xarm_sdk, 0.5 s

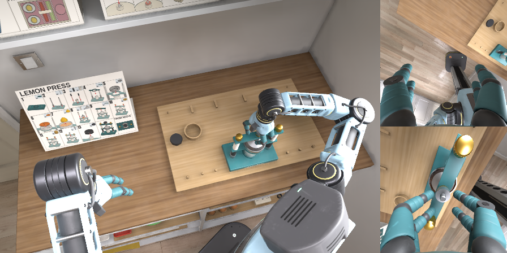R 335 -287 1093, 0 0 -100, -99 12 0, 34, tips 19 -25 131, 19 25 131, -19 25 131, -19 -24 131. L 412 261 1386, 0 0 -100, 0 -100 0, 112, tips 19 66 131, 19 -66 131, -19 -66 131, -19 66 131. Base. Camera 173 210 2047, 33 -32 -89, -69 -72 0
right.set_servo_cartesian([335.2, -287.3, 1092.7, 179.9, 0.0, -97.0])
right.set_gripper_position(260)
right.move_thumb(19.0, -25.0, 131.0)
right.move_index(18.6, 25.4, 131.3)
right.move_middle(-18.6, 24.6, 131.2)
right.move_ring(-18.6, -24.3, 130.8)
left.set_servo_cartesian([412.0, 260.9, 1385.9, 180.0, 0.1, 0.0])
left.set_gripper_position(850)
left.move_thumb(18.6, 66.1, 131.1)
left.move_index(18.6, -66.1, 131.0)
left.move_middle(-18.6, -66.1, 131.0)
left.move_ring(-18.6, 66.1, 131.0)
base.move(0.0, 0.0, 0.0)

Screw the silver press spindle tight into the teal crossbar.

right.set_servo_cartesian([315.9, -299.4, 1092.7, 179.9, 0.1, -18.9])
right.move_thumb(19.0, -24.8, 131.0)
right.move_index(18.6, 26.1, 131.2)
right.move_middle(-18.6, 24.7, 131.3)
right.move_ring(-18.6, -24.7, 130.9)
left.set_servo_cartesian([411.9, 260.6, 1386.0, 180.0, 0.1, 0.0])
